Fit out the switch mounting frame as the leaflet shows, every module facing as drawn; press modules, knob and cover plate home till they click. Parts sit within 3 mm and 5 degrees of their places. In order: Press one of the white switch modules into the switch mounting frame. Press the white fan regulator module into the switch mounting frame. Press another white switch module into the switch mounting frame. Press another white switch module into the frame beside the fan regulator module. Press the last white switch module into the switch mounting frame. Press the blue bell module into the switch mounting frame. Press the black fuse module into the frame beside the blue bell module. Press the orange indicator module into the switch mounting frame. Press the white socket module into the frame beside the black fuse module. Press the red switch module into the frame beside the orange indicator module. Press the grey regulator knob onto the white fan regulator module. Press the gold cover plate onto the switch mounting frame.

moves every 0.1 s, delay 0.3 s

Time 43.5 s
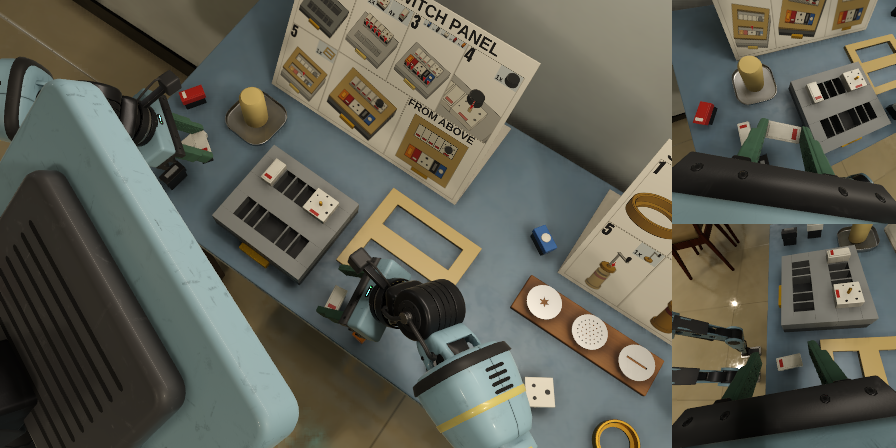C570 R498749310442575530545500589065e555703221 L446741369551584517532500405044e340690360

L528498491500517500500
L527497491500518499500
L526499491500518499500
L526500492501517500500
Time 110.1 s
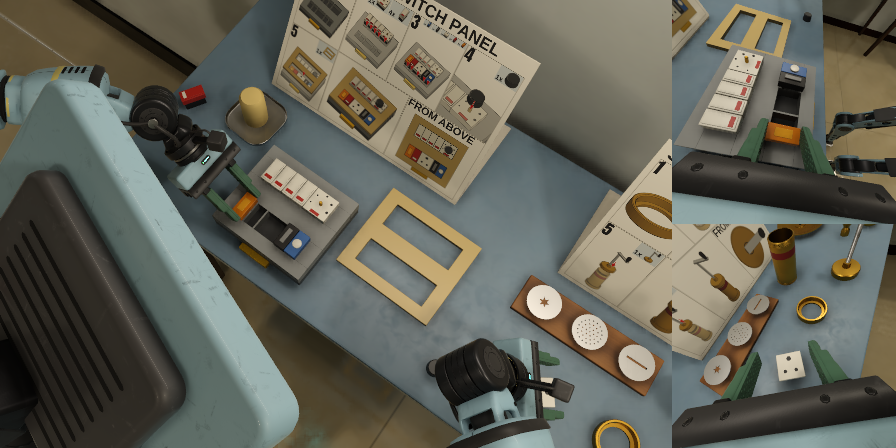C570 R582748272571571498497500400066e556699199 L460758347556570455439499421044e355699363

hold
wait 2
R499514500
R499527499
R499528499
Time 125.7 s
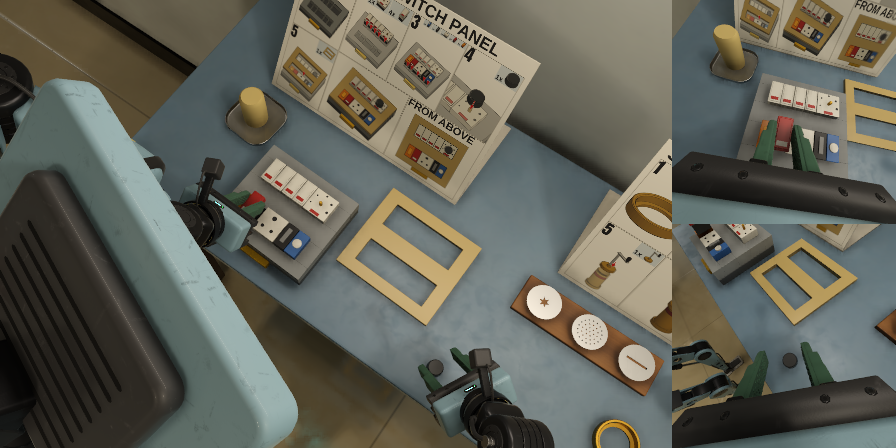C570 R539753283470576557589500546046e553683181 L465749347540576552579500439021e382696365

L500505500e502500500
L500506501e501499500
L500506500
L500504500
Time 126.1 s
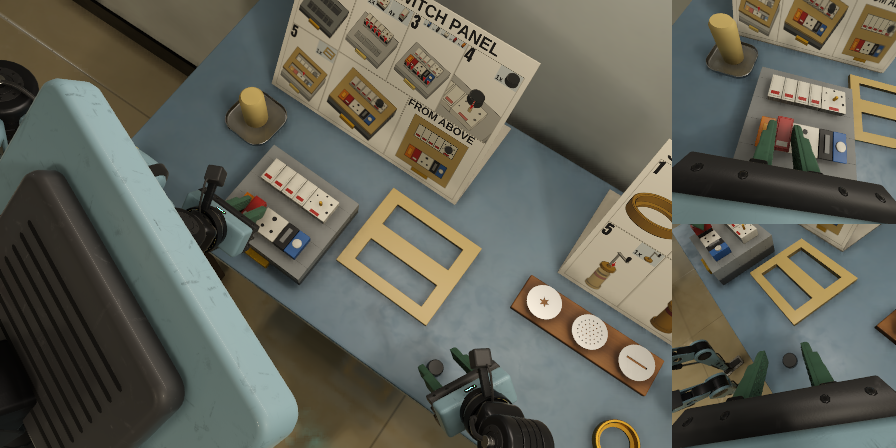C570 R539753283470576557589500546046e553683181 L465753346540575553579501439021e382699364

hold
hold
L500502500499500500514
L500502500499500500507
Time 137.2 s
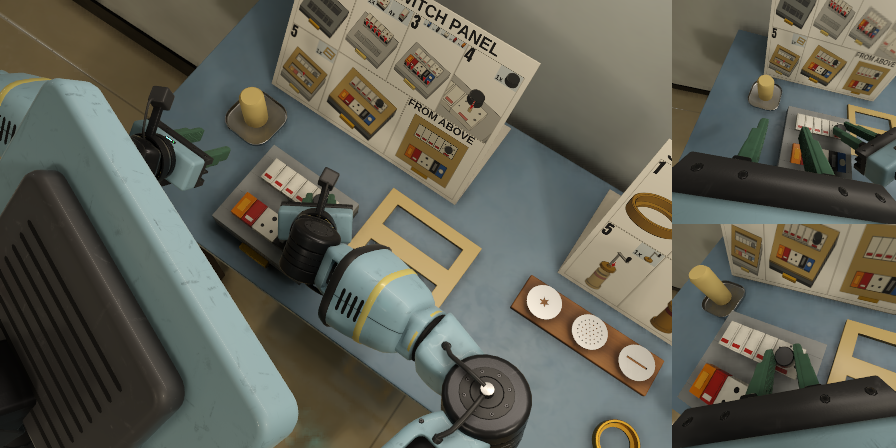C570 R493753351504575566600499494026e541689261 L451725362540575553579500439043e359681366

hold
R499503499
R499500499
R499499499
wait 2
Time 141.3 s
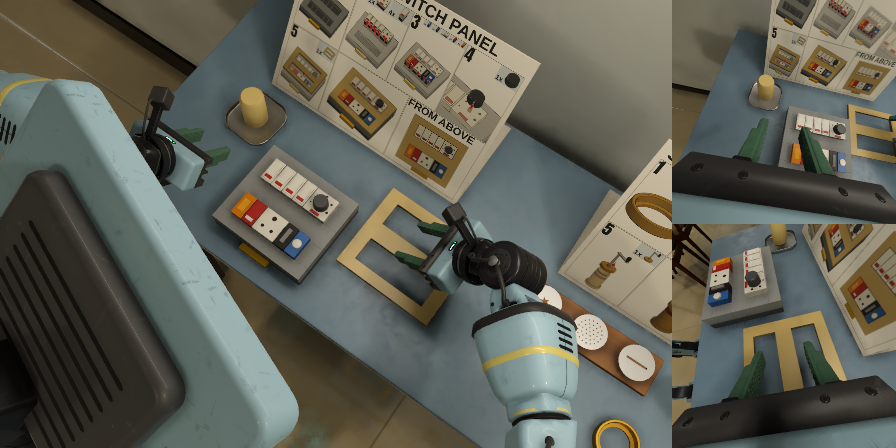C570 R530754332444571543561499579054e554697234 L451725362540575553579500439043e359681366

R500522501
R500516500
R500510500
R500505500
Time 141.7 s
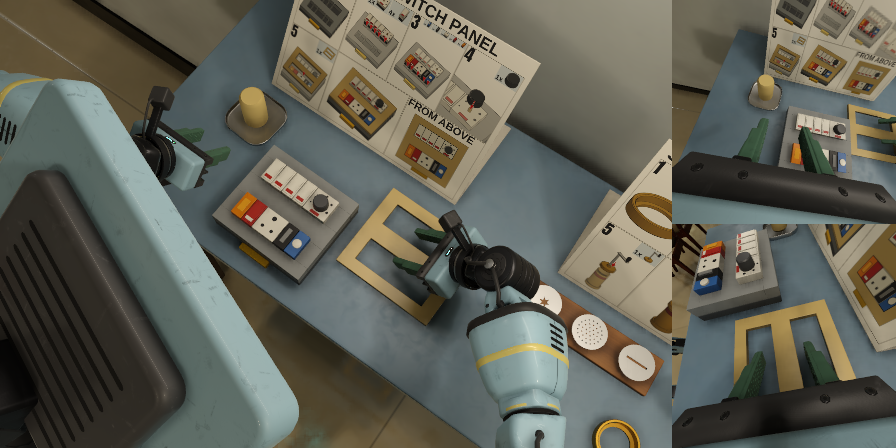C570 R529763333443571542560501580054e552702236 L451725362540575553579500439043e359681366

hold
hold
R500500500500500500460
R500500500500500500460
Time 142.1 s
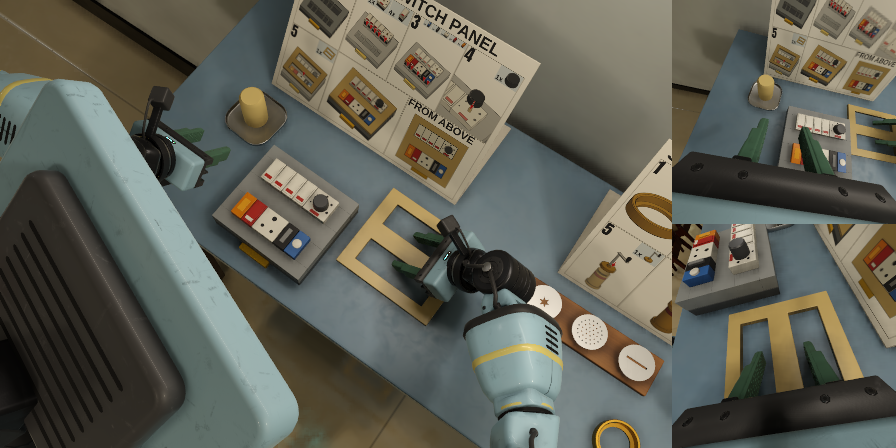C570 R529767333443571542560501580054e551705237 L451725362540575553579500439043e359681366

R500500500500500500460
R500500500500500500467
R500499500
R500493500
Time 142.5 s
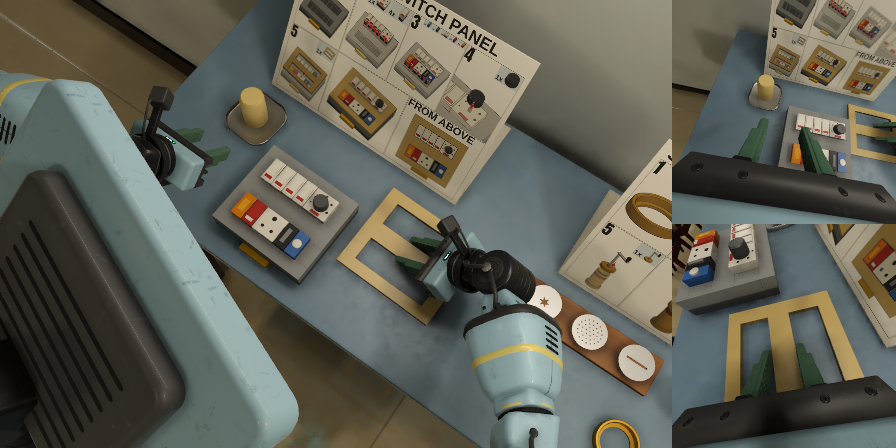C570 R529767333443571542560500580033e551705237 L451725362540575553579500439043e359681366

R500485500
R500475500
R500470500e506481496
R500480500
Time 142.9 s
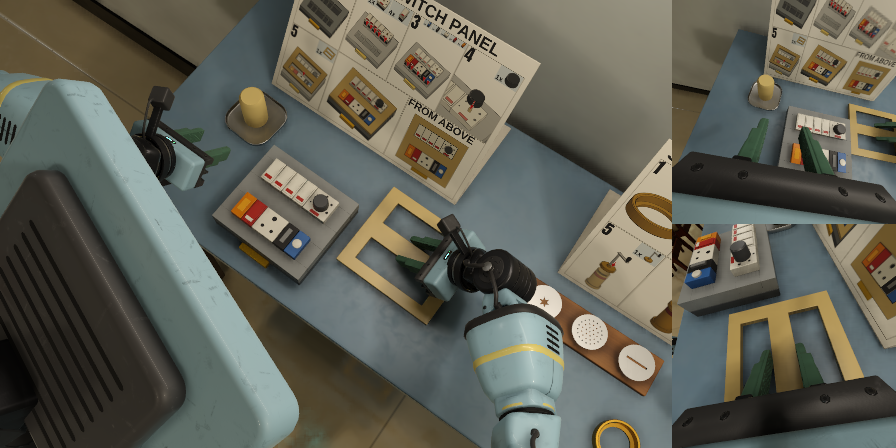C570 R529765333443571542560501580032e551704236 L451725362540575553579500439043e359681366

R500493500
hold
hold
R496487501
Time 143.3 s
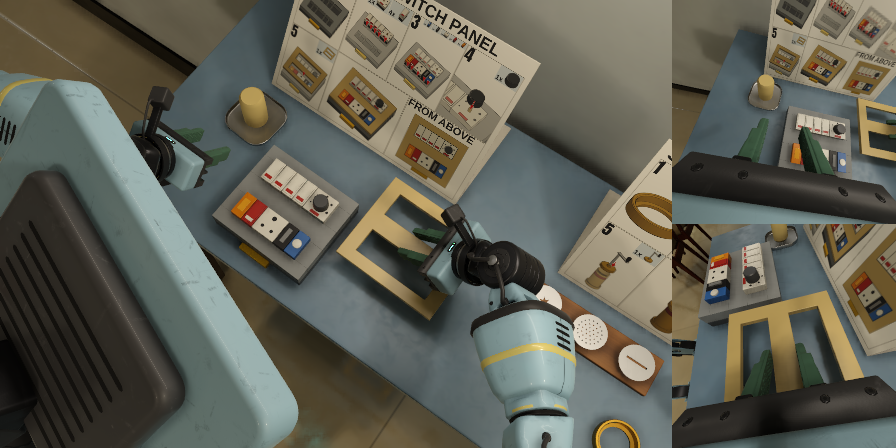C570 R529756332443571542560500580032e553698235 L451725362540575553579500439043e359681366

R489475503
R477470508
R466472511
R459476513
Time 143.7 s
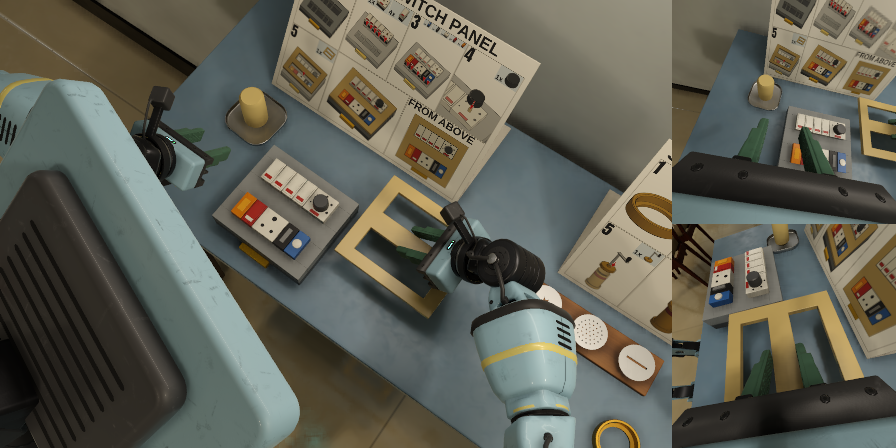C570 R528752333443571542560500580032e554697235 L451725362540575553579500439043e359681366

R455482514
R454487514e493488520
R453490514e491488523
R453494515e488491526
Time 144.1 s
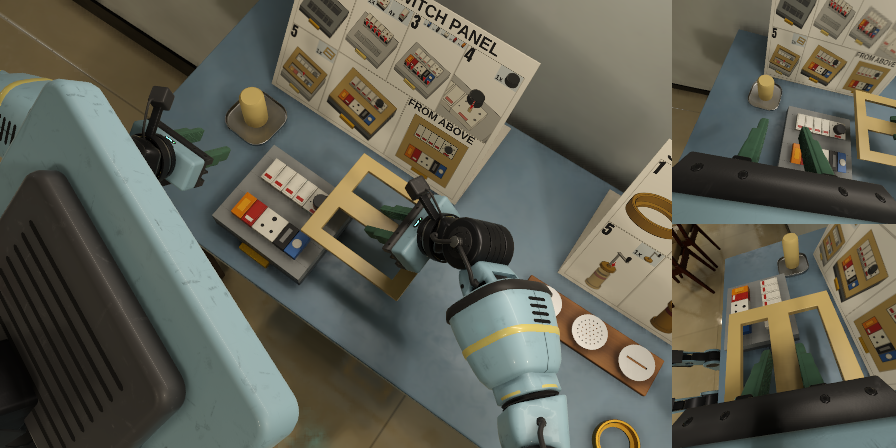C570 R513741338444571542560500580032e553691238 L451725362540575553579500439043e359681366

R453498515e486493527
R454505514
R458513512
R471518509
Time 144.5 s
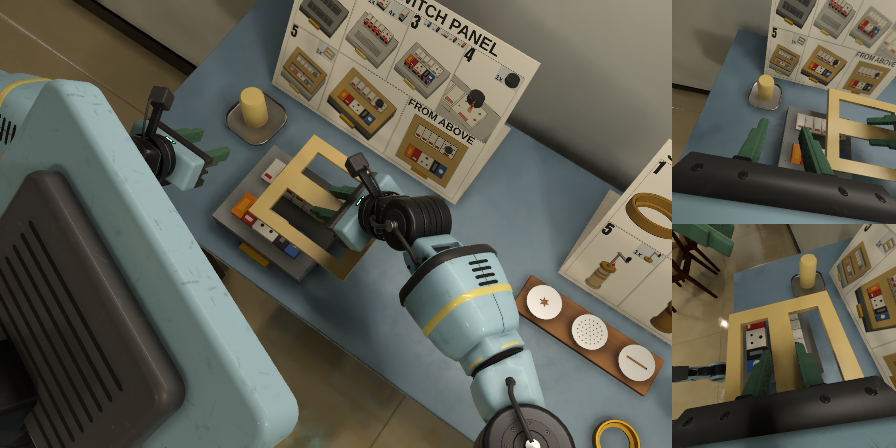C570 R492738345444571542560501580032e549686249 L451725362540575553579500439043e359681366

R485519504
R495513501500500501500
R499506500
R501502500
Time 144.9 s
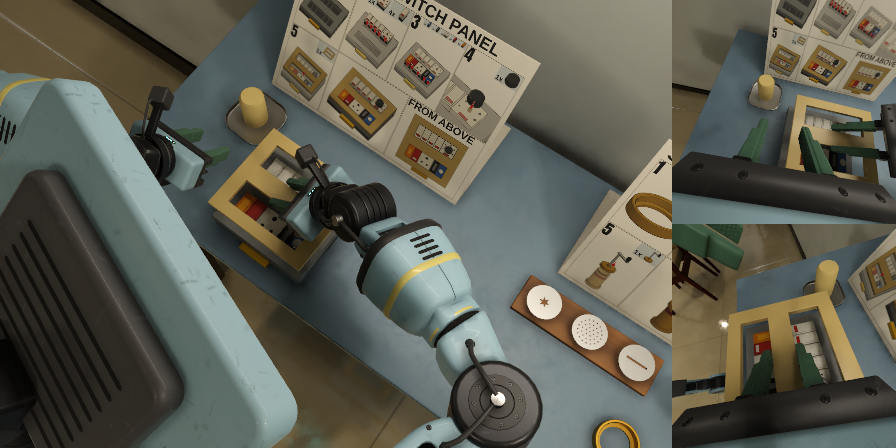C570 R477744350444571542560501580032e543687260 L451725362540575553579500439043e359681366

hold
R500500500
hold
hold
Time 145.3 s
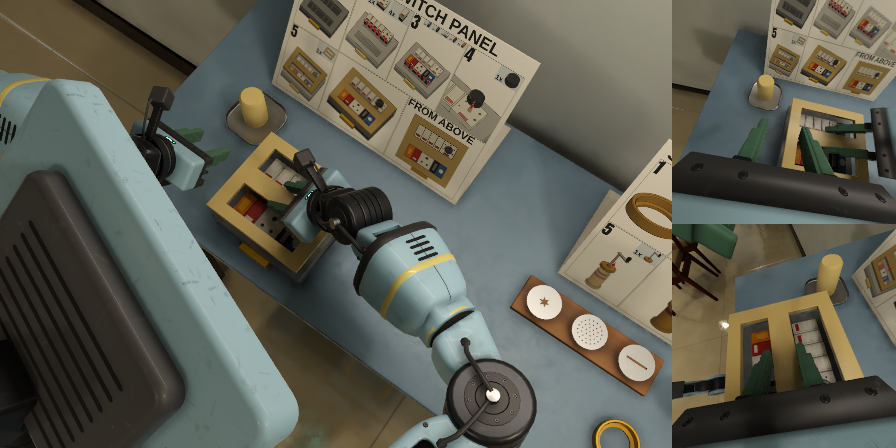C570 R476747350443571542560501580032e542689260 L451725362540575553579500439043e359681366

hold
R500504500501500499500
R500507500501500498500
R499509500
R500509500
R500508500
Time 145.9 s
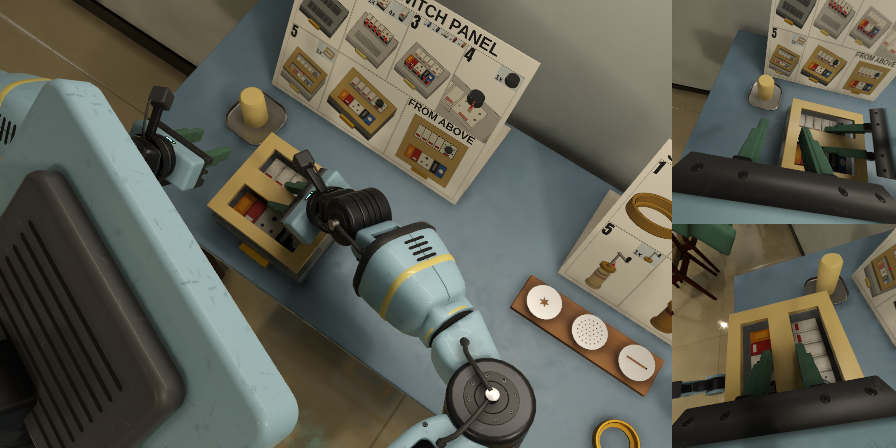C570 R476748350444571542560500580032e542689261 L451725362540575553579500439043e359681366

R500507500
R500506500
R500504500
R500503500
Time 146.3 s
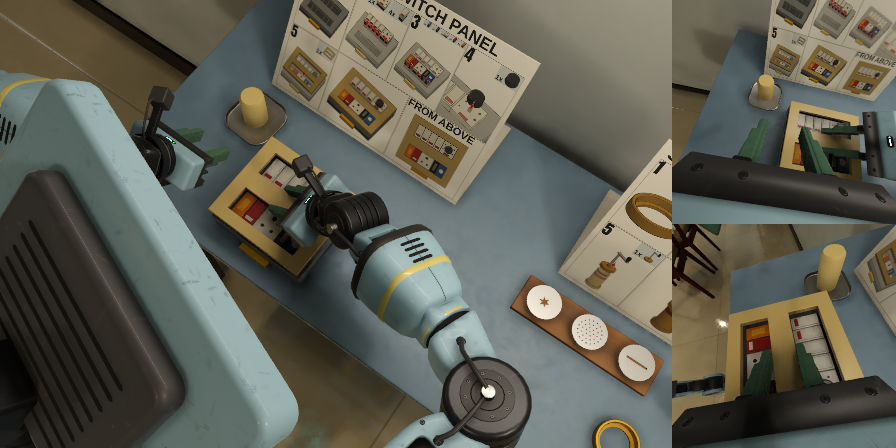C570 R476752350444571542560500580032e541691261 L451725362540575553579500439043e359681366

R500504500
hold
hold
hold
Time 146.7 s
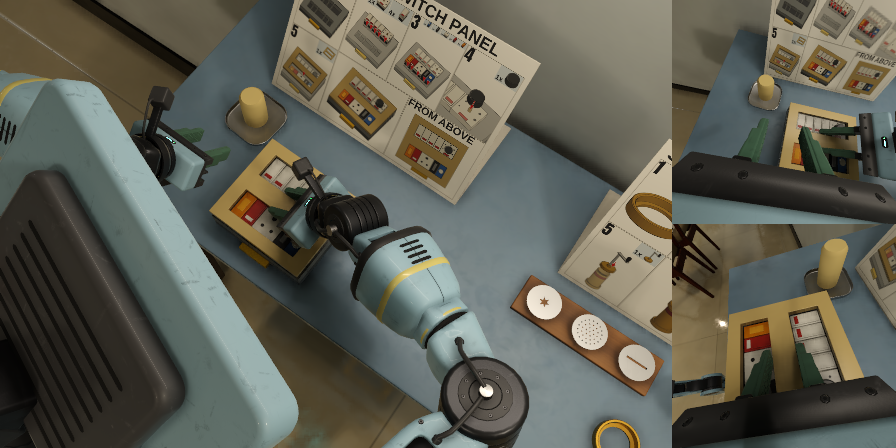C570 R476753350444571542560499580032e541692261 L451725362540575553579500439043e359681366

R500500499500501500514
R500500500500501500507
R500500499500500500500
hold
hold
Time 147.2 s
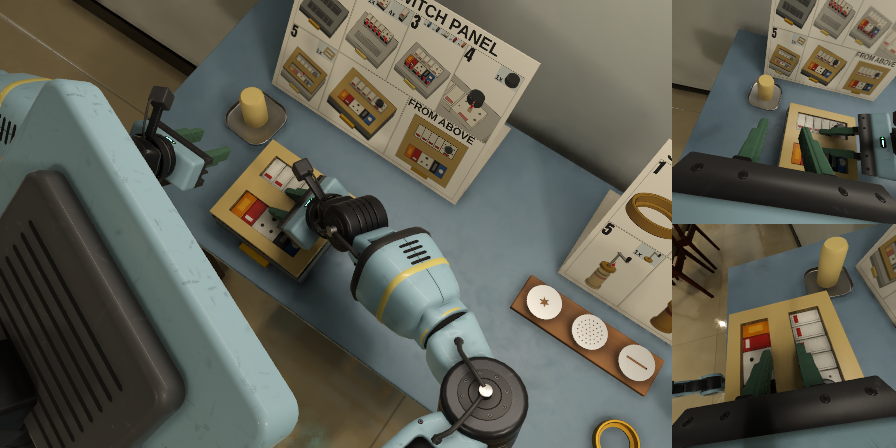C570 R476754350445571543561499579041e541693261 L451725362540575553579500439043e359681366

hold
R500497500
R500491500501500499500
R500490500502500499460
hold
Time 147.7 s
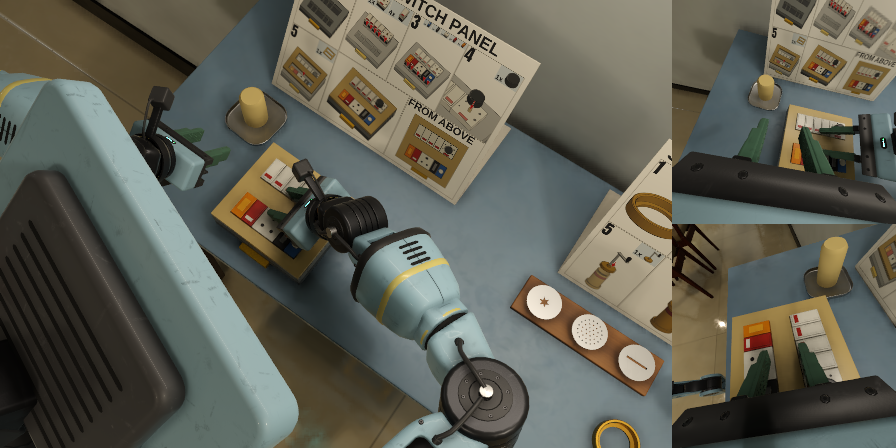C570 R476754350445571543561499580039e541693261 L451725362540575553579500439043e359681366

hold
R500500500
hold
hold
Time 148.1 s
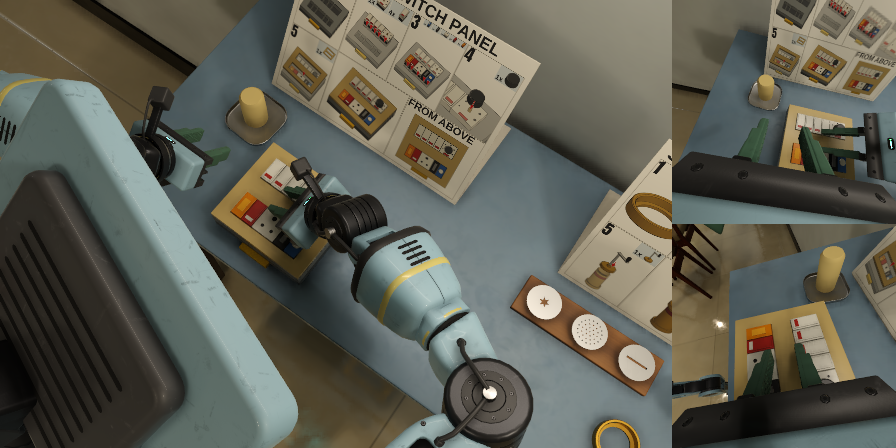C570 R476751349445571544561497579023e542690261 L451725362540575553579500439043e359681366

R500503500
R500508500
R500511500
R500509500
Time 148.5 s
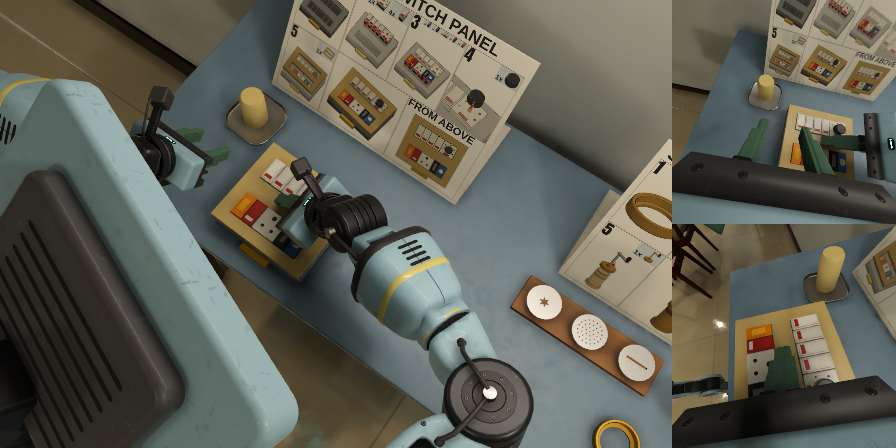C570 R476751350445571544561497579000e541691261 L451725362540575553579500439043e359681366

R500507500
R500505500
R500504500
hold
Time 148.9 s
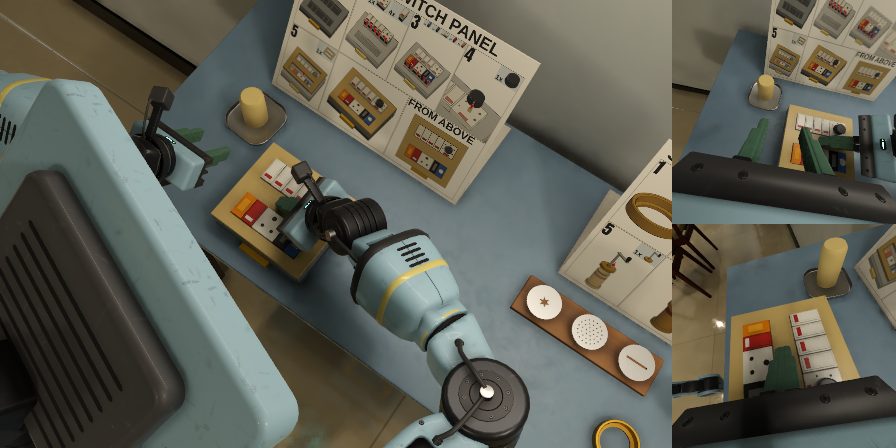C570 R476755350445571544561497579000e541693261 L451725362540575553579500439043e359681366

hold
R499488500499499499500e500487502 L500490500
R500472499498499499500 L500478500501500499527
R506460495 L500469500
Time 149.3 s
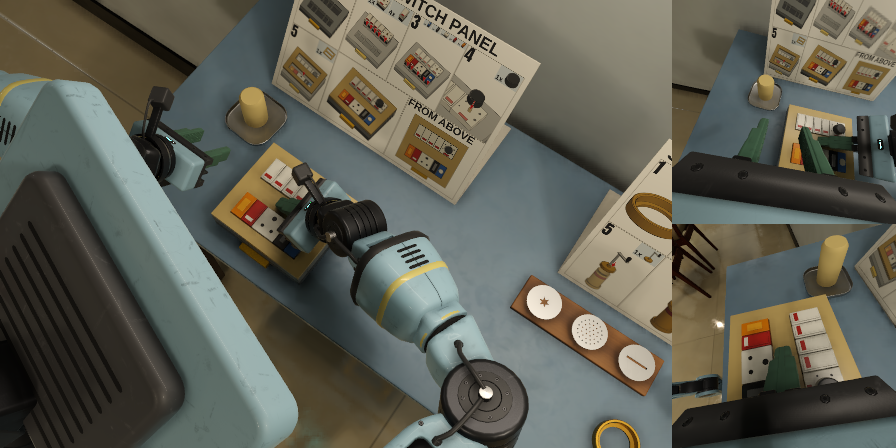C570 R476755350445571544561497579000e541694261 L451725362540575553579500439043e359681366

R515461487499501500500 L500467499501500499500
R523464481499501500500 L501470499
R527469476499501500540 L501478499501500500500e501485499
R529472474499501500540 L500488500e501490499
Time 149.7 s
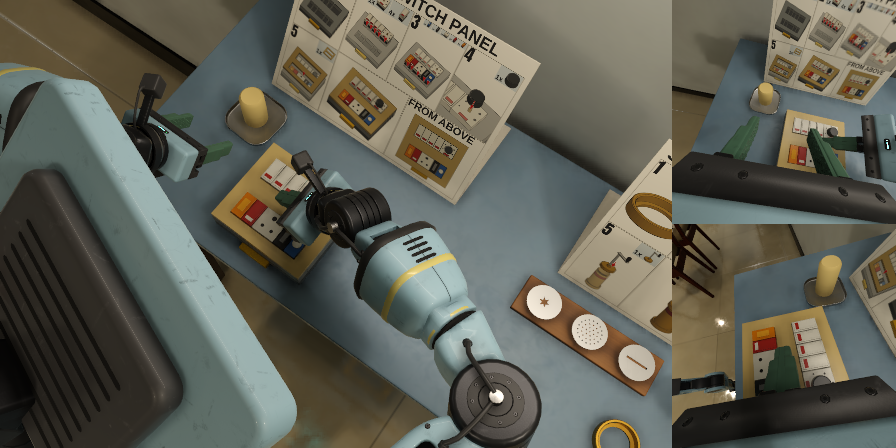C570 R479741347446572543560498580000e544683257 L451713362541574554579500439070e359676365

R531474473499500500540 L500496500
R531476472498500500540
R530478473499501500540e512491465
R524488479499501500529e508493473
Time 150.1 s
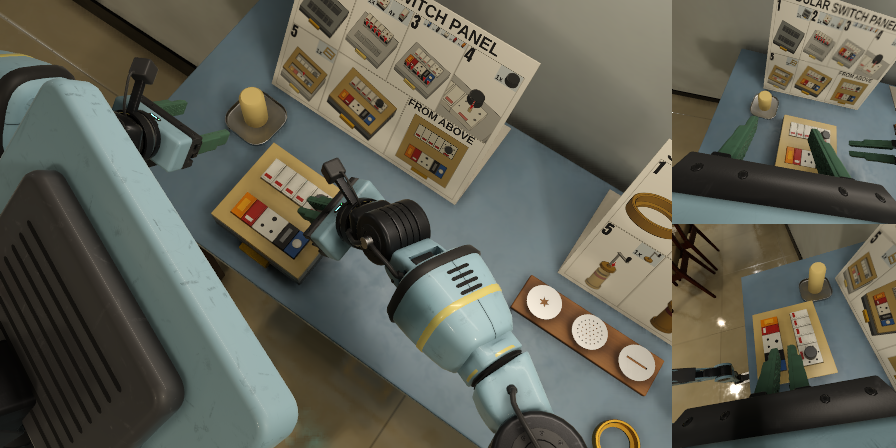C570 R490729337446573543562499579019e551678246 L451707361541573554579500439070e359672365

R517500485
R509503492
hold
hold
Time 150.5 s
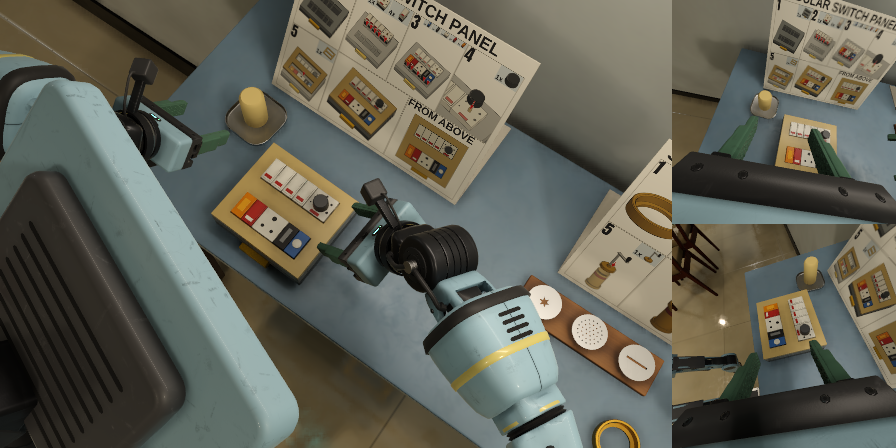C570 R501722326447573543563500578069e556675232 L451707361541573554579500439070e359672365

hold
hold
hold
hold
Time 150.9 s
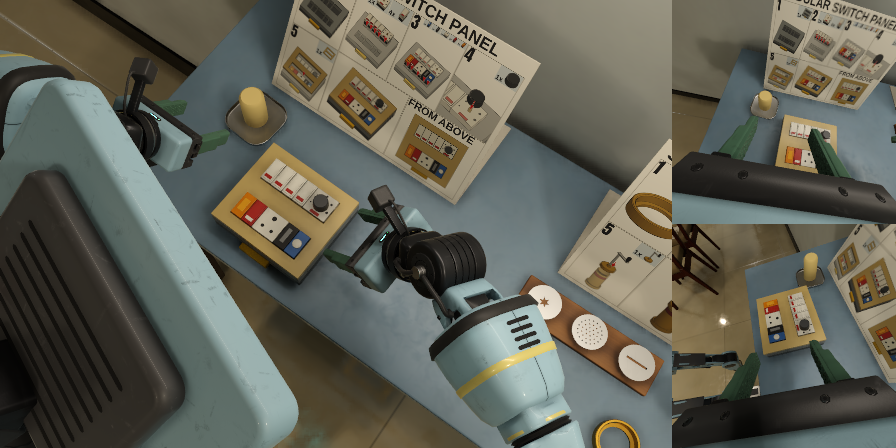C570 R503723325447573542562500578069e556676229 L451707361541573554579500439070e359672365

hold
hold
hold
hold
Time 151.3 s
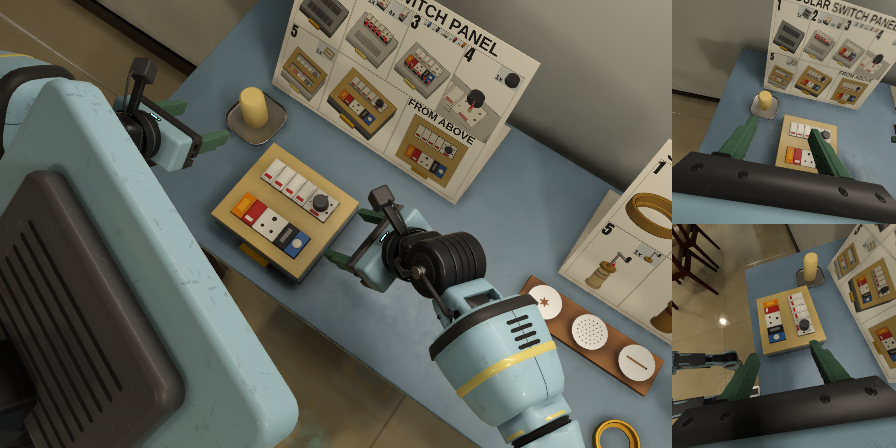C570 R503723325447574542562500578069e556676229 L451707361541573554579500439070e359672365

hold
hold
hold
hold
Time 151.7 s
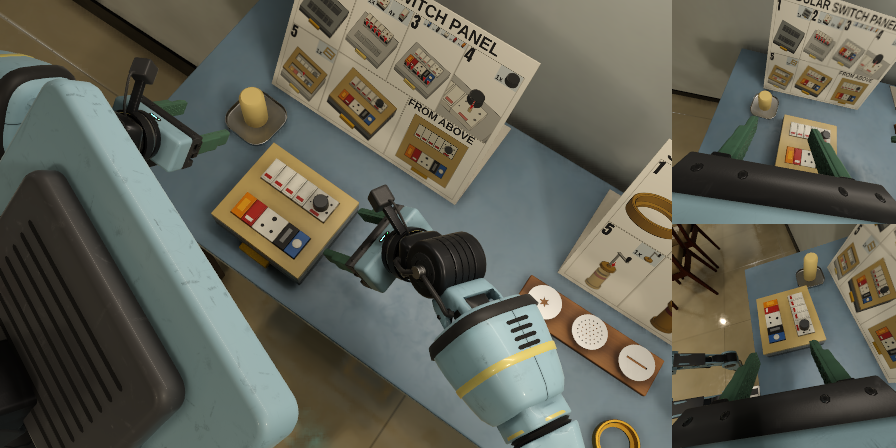C570 R503723325447574542562500578069e556676229 L451707361541573554579500439070e359672365

done
